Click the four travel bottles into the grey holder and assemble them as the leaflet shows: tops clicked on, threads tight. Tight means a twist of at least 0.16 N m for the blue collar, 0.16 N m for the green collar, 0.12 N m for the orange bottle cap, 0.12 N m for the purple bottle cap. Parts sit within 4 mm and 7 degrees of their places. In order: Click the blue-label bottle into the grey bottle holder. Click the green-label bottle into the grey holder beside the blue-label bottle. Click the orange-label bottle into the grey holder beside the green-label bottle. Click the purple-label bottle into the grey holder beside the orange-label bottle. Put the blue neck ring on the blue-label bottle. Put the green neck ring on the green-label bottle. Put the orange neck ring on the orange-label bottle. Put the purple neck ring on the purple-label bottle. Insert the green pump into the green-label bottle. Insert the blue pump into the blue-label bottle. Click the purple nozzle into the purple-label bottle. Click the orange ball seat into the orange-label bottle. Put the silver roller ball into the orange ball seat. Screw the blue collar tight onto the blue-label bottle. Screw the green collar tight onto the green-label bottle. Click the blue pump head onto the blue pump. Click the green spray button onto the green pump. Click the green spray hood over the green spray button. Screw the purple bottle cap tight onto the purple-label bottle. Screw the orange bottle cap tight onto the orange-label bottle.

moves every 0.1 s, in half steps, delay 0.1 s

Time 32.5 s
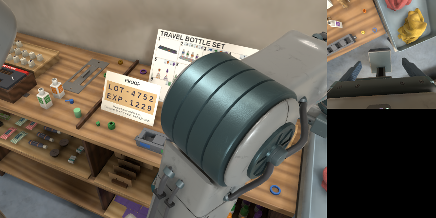C544 R581625348499600499572500431110e514545295

hold
R494500495
R487500491
R481500486
R481500484
R485500487
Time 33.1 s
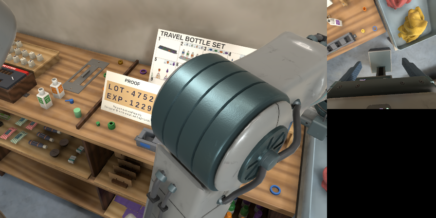C544 R578625345500600500572500431110e511545293

hold
hold
hold
B498500500
B489500500
B473500500
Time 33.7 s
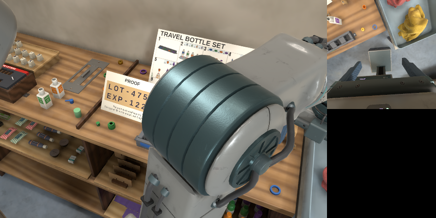C544 R577625344499600499572500431110e510544292

B458500500
B451500501
B454500501
B467500501
B485500501
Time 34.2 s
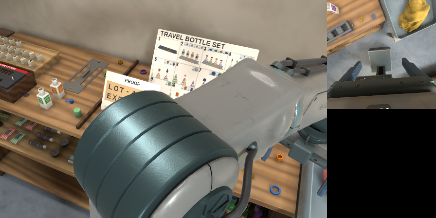C544 R563625331500600500572500431110e497544278

B498500503
B502500509
B501500516
B500500524
R498500502 B500500530
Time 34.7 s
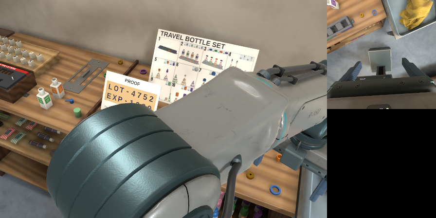C544 R560625330499600499574500432110e494544276

B500500536
B500500542
B500500547
B500500553
B500500558
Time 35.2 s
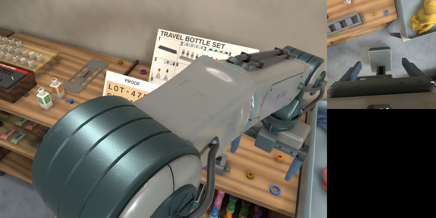C544 R549625341499600499582500442110e491544279

B500500564
B500500568
B500500573
B500500576
R498500500 B500500581
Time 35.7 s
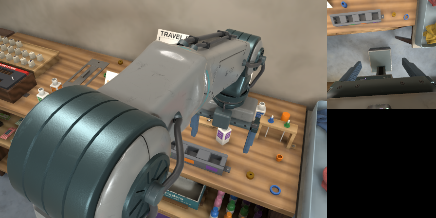C544 R529625356500600499592500462110e486544283

B500500584
B500500587
B500500589
B500500591
B500500593
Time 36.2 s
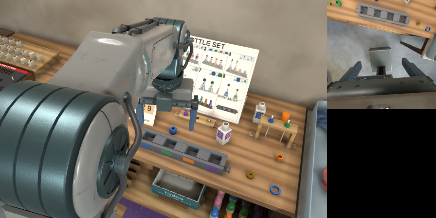C544 R498625368500600499599500490110e477544285

B500500594
B500500595
B500500595
B500500594
B500500593
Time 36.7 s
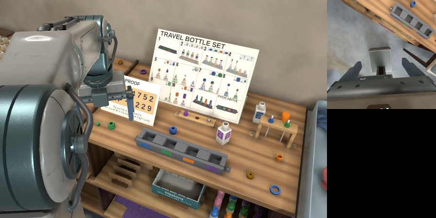C544 R461625370500600499598500522110e468544286

B500500592
B500500590
B500500587
B500500584
B500500582
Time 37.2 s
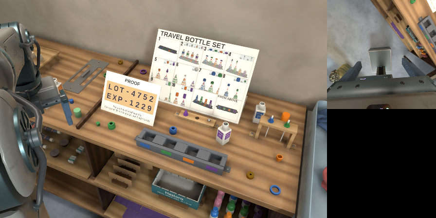C544 R426625361500600499586500551110e459544283

B500500578
B500500574
B500500569
B500500565
B500500559
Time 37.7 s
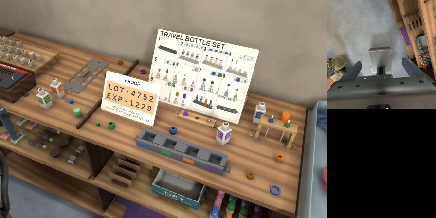C544 R400625345501600499569500572110e452544279

B500500554
B500500548
R500498502 B500500542
B500500536
R502500502 B500500530
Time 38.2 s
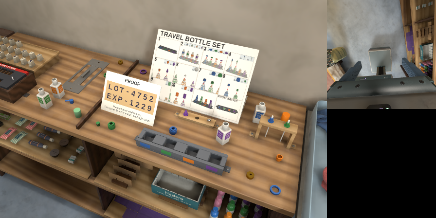C544 R385625331501600500555500583110e449544275

B500500524
B500500517
B500500510
hold
B502500497
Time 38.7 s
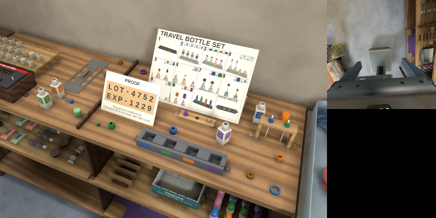C544 R379625324501600500548500588110e447544273

B505500489
R500500502 B509500480
B512500471
B516500464
B520499458
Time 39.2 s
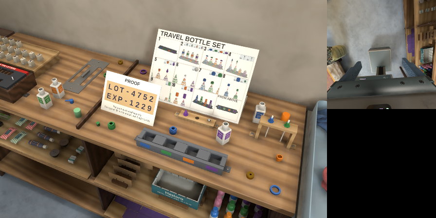C544 R380625329501600500552500585110e445544275

R500500502 B523499451
B526499445
R502500502 B528499440
B531498434
B533498427
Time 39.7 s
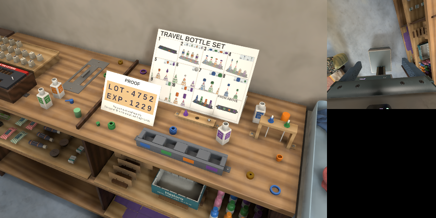C544 R384625351501600500566500575110e439544286

B536497422
B538497419
B540497416
B540497414
R502500500 B541496411
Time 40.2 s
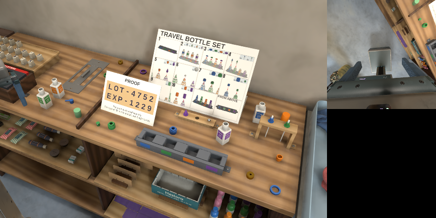C544 R398625381500600499583500555110e434544304

B542496409
B543496409
B543496410
B543496409
B543496411
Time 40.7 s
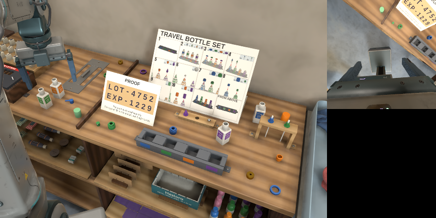C544 R424625411500600499596500526110e434544327

B542496413
B540496415
B539496418
B537497423
B536497427
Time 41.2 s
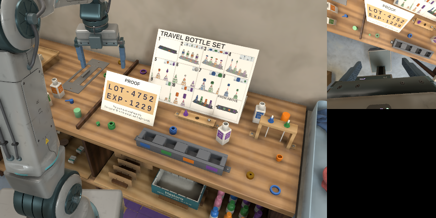C544 R457625431500600499600500496110e441544347

B533497431
B531497435
R500500500 B527498442
B525498450
B522498455
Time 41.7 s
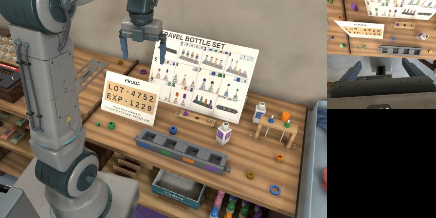C544 R486625439500600499596500472110e450544362

B519498460
R500500500 B515499468
B511499475
B508499482
R498500500 B505499488
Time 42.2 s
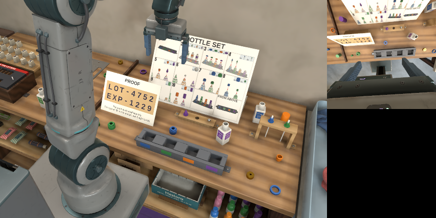C544 R502625441500600499592500460110e457544369

hold
hold
hold
hold
hold
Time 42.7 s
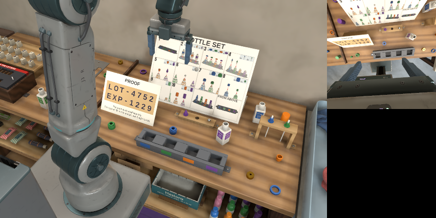C544 R504625441500600499591500458110e458544370

hold
R516510497500508500460 B500500500
R539522495500516500460
R569540492500530500462
R591552492500540500500
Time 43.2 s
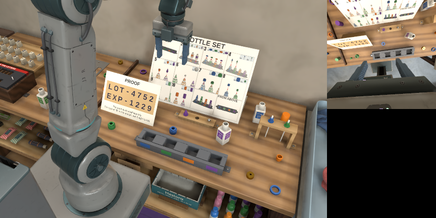C544 R507627441500600499589500453070e459545371

R605560493500546500500
R611562498500548500500
R610562500502548500500
R610562504502550498500
R612562506500550498500
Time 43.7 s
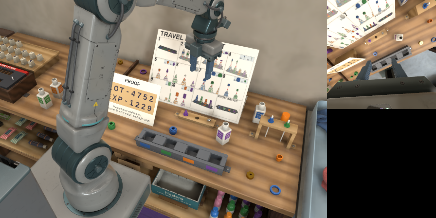C544 R532641440499600499565500424054e474550383

R610564510500550498500
R609564514500548500500
R609562516502548498500
R609562519502550498500
R608562523500550498500
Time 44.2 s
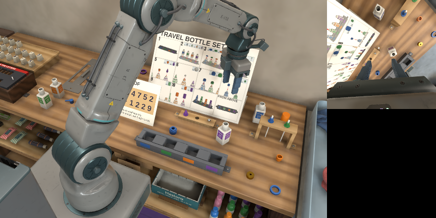C544 R560657443499600500527500404054e493563397

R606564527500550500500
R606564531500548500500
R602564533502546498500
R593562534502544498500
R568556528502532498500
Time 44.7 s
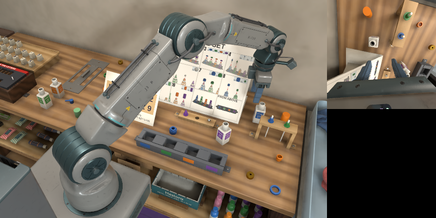C544 R586673449499600500485500401054e513589408

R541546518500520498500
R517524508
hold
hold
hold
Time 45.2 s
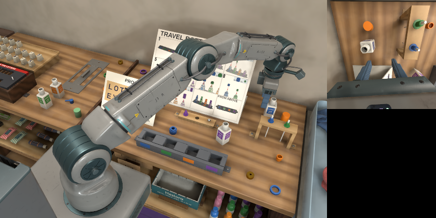C544 R596682453500600500469500405054e521605411

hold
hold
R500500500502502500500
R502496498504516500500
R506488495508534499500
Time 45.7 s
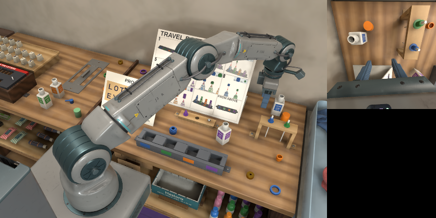C544 R596682454500600500468500405054e521605411

R512482495516560497500
R518480498522580498500
R524484504528594502500
R531488513530598507500
R536496521531598511500
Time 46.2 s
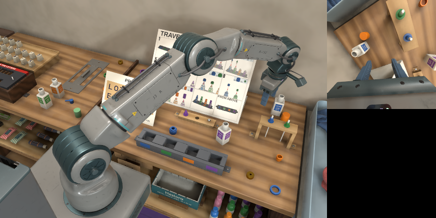C544 R599679453505599514424512436054e520599408

R542504528531596513500
R545512536533592517500
R545514540532584519500
R539514536527566516500
R528510527519544512500
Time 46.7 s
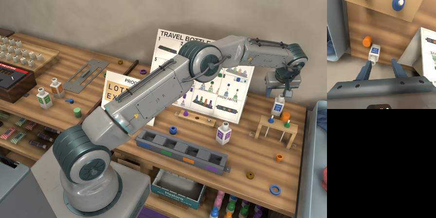C544 R610680461512594533401507514054e524605407

R515506515509522507500
R506500505504508502500
hold
R498498500
hold
